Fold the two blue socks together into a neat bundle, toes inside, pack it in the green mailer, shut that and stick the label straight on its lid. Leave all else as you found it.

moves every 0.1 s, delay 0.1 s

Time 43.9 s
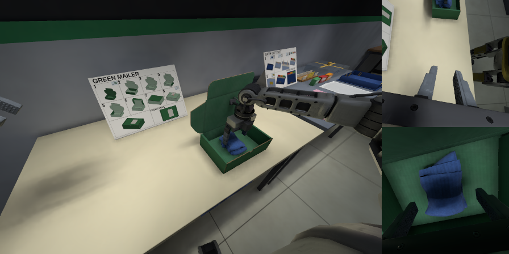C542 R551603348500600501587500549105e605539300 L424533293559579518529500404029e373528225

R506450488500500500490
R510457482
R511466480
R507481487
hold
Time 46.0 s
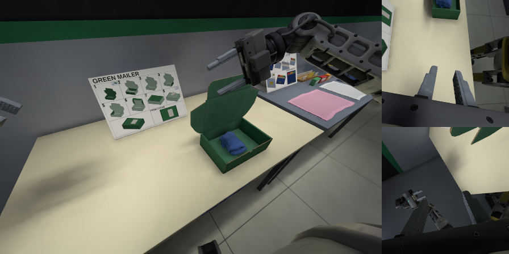C542 R515529332409539484541590484061e613532292 L424533293559579518529500404029e373528225

R501427516473513530494e503499497
R508429520471512530500e503498497
R515432524470510529493e502499498
R521438528468509529500e503500497
R526445531467508528494
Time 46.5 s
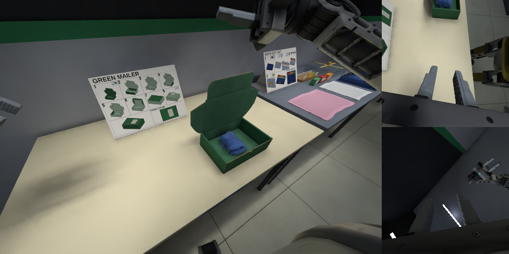C542 R516490341402480501484575436042e613532291 L424533293559579518529500404029e373528225

R530453533466506527500
R531463535465504526494
R531473535464503525500
R530482535463501524500
R527491534463500523500
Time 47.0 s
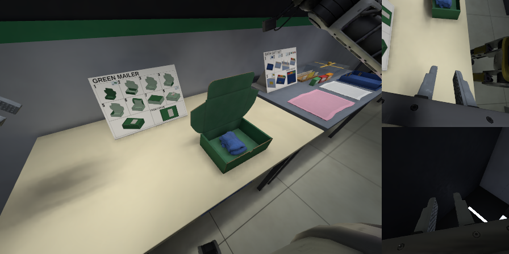C542 R532467359423447536455505411030e614532290 L424533293559579518529500404029e373528225

R522500530466499520500
R516507524470498516500
R512510520473498514500
R508514518472497514500
R505521517469496514500e503481491
